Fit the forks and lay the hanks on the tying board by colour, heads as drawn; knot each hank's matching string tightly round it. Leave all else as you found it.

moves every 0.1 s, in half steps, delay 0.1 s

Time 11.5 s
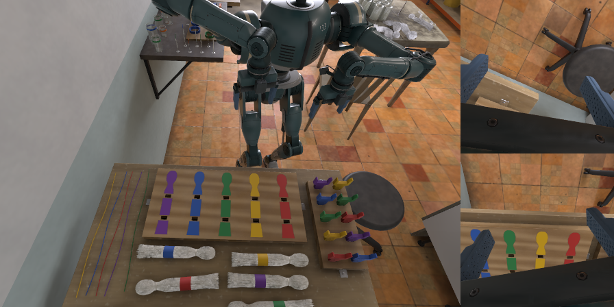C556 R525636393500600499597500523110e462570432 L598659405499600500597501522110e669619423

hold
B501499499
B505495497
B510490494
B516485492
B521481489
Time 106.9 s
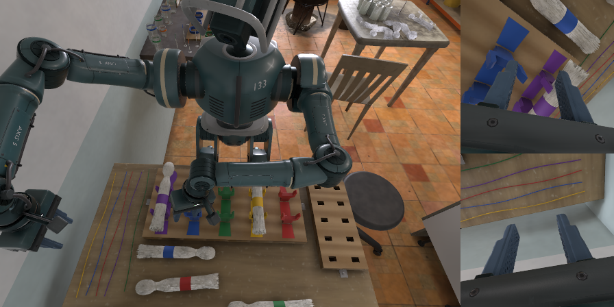C556 R405639287500600500496500400046e401577362 L472667306469594486414466462046e562616320

L573510440500464500500
L573512440500464500500
L572512442501462498500
L575514441500462497500
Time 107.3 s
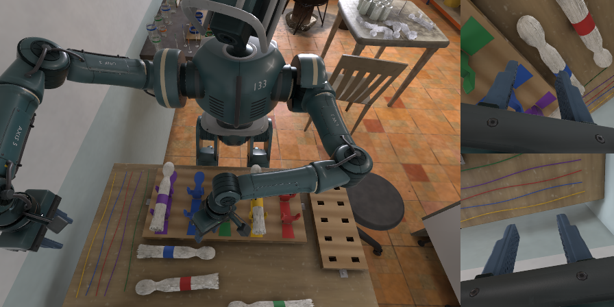C556 R405639287500600500496500400046e401577362 L487669293473594478428466440046e575616320

L575514441498464499500
L574514443500464500500
L575514441500462500500
L574516443500462500500e530502507
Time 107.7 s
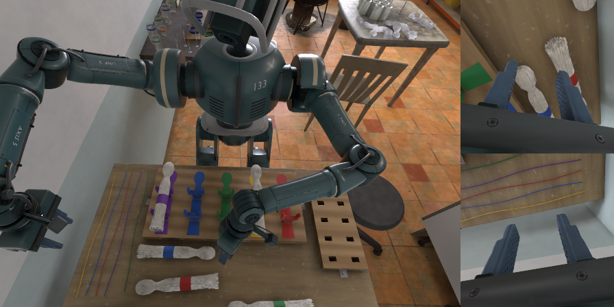C556 R405639287500600500496500400046e401577362 L503672280481594472447466422046e584617321

L572516442500462500500e525500507
L572516442498464499500
L574516443498464499500
L574518446500462500500
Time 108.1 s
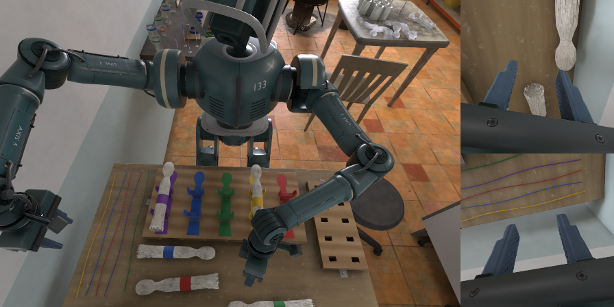C556 R405639287500600500496500400046e401578362 L519676268489594468470466411046e590618322

L575520444500462500500
L566516450500466500500
L554512458498472499500
L536508472498482499500
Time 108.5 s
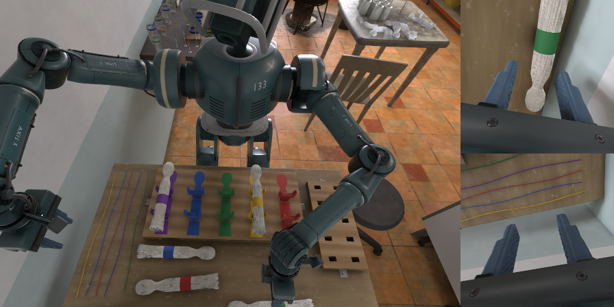C556 R405639287500600500496500400046e401577362 L535680256499594466497466406046e592620323

L517506488
L504502498500498500500
hold
hold
hold
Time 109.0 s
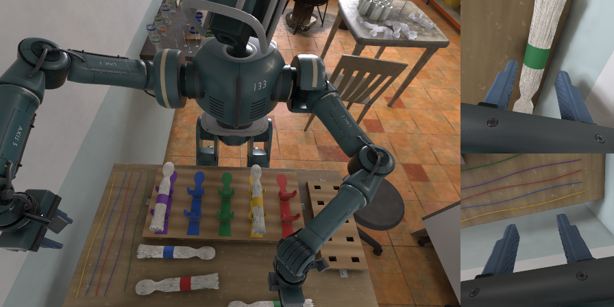C556 R405639287500600500496500400046e401577362 L537680254500594466500466406046e592621323

L498518493
L495540486
L493556482
L496558479
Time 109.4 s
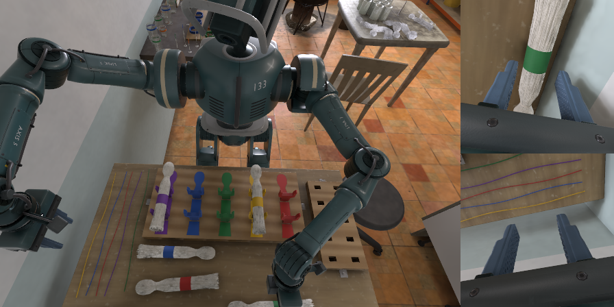C556 R405639287500600500496500400046e401577362 L536686252500594466500466406046e591623323

L499548482
L500538487
L500522493
hold
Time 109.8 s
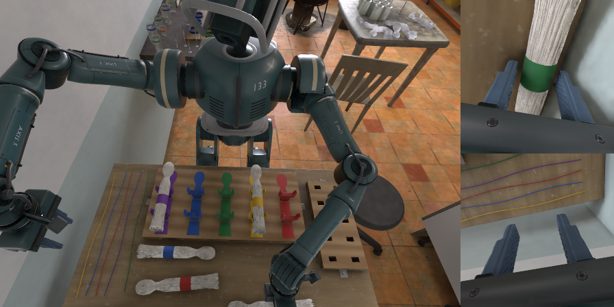C556 R405639287500600500496500400046e401577362 L536696249500594466500466406046e586629322

hold
hold
L500498500500500500460
L500498500500500500460
L500500500500500500460
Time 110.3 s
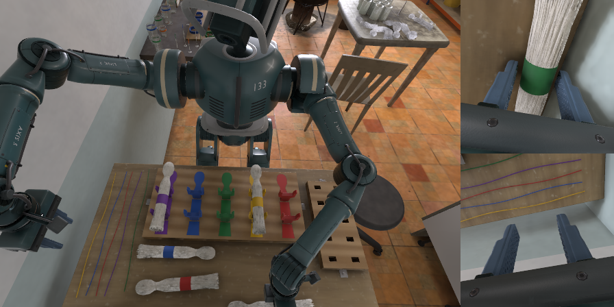C556 R405639287500600500496500400046e401577362 L536696249500594466500466406042e586629322

L498500499500500500465
hold
hold
L499486502500502500500
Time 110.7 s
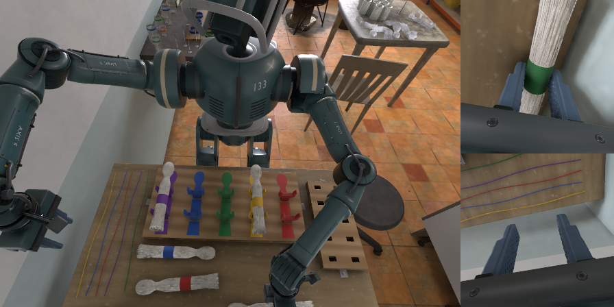C556 R405639287500600500496500400046e401577362 L536696249500594466500466406026e585629322

L498462506501506498500
L493442512502514497500
L486436525505526496500
L482438534506534495500e519458502
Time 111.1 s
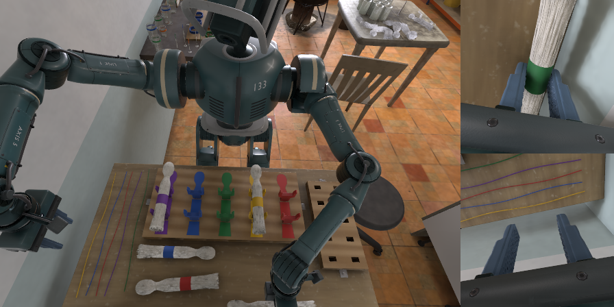C556 R405639287500600500496500400046e401577362 L535689250499594467495467406025e587626322

Re499500502 L480442543506536495500e518462503
L477448550508536493500
L472454554508536493500
L472464557508536493500
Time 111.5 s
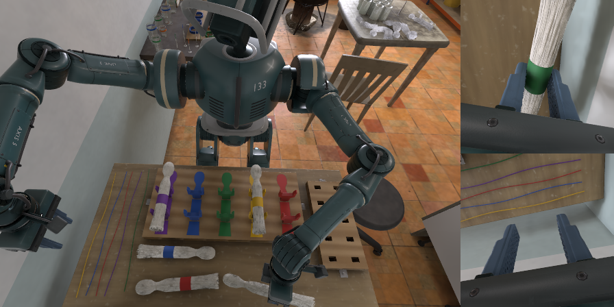C556 R405639287500600500496500400046e401577362 L531676259495596472469472409025e591618323

L471464558506536495500
L470468563506536495500
L469474564506536495500
L467480566508536493500
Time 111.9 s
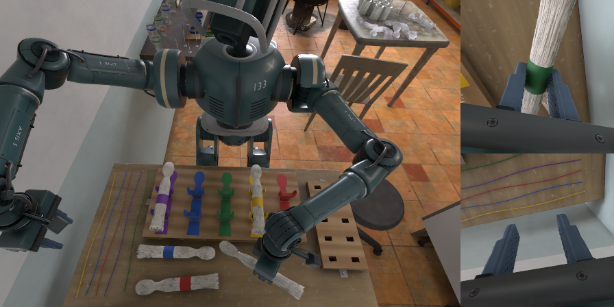C556 R405639287500600500496500400046e401578362 L525669271493597477445477420025e593614324

L467482566508536493500
L467486566506536495500
L466488567506536495500
L466492567508536493500
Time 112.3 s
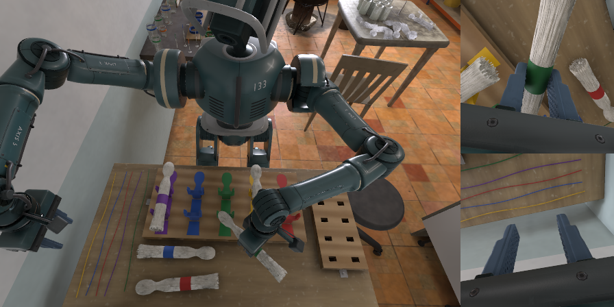C556 R405639287500600500496500400046e401577362 L518665286493598484424484437025e592612323

L466496567508536493500
L468500569506534495500
L468500569506536495500
L468504569508536493500e472494494
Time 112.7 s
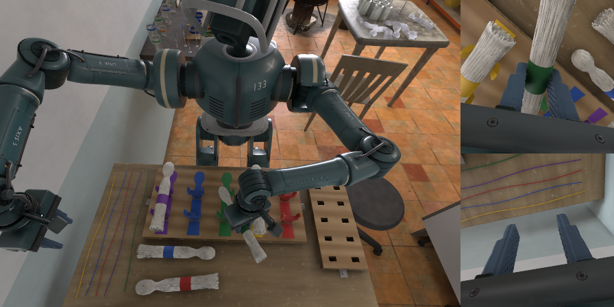C556 R405639287500600500496500400046e401577362 L511664300494599490410490458025e588611322

L469508567508536493500e465494493
L469512567506536495500
L470518565506536495500
L475528556506532495500
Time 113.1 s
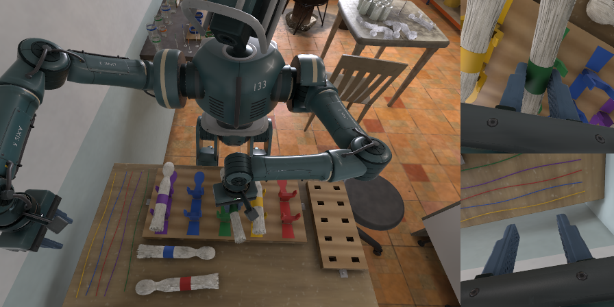C556 R405639287500600500496500400046e401578362 L505666315497600496401496484025e582610321

L482538539505526494500
L489544522502518497500
L494546508
L502536501
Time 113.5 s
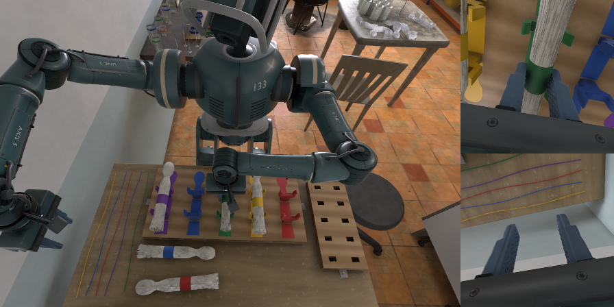C556 R405639287500600500496500400046e401578362 L501673324500600500400500504025e576614320

L501516498
L500502500
hold
hold
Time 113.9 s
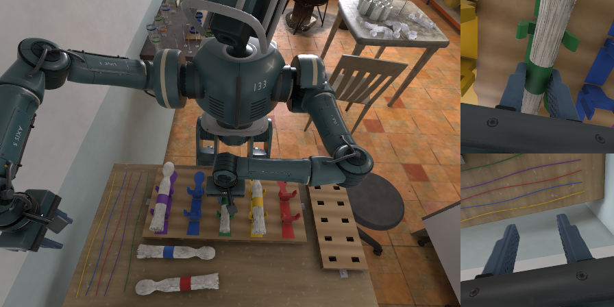C556 R405639287500600500496500400046e401578362 L501678324500600500400500504025e576616320

L500500500500500500514
hold
hold
hold
hold
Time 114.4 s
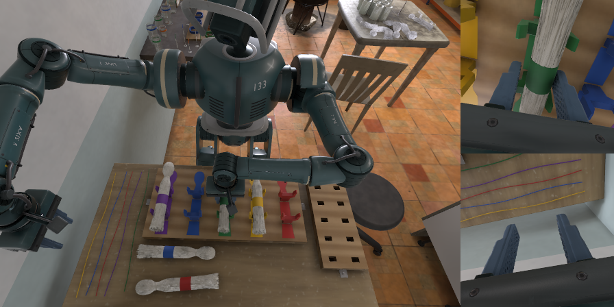C556 R405639287500600500496500400046e401578362 L501678324500600500400500504039e576616320

hold
L500486500
L500462500
L497448498500506497500
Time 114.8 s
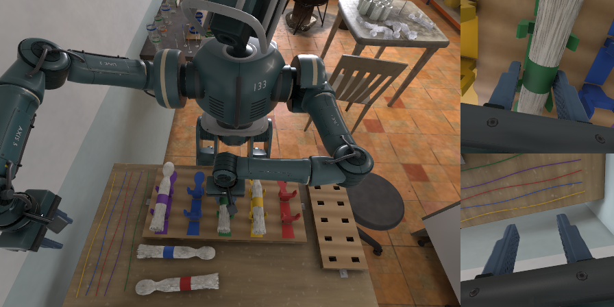C556 R405639287500600500496500400046e401578362 L501677324500600500400500504039e576616320

L490450493496518495500
L483462487495528494500
L472472481493534492500
L465480476490534493500
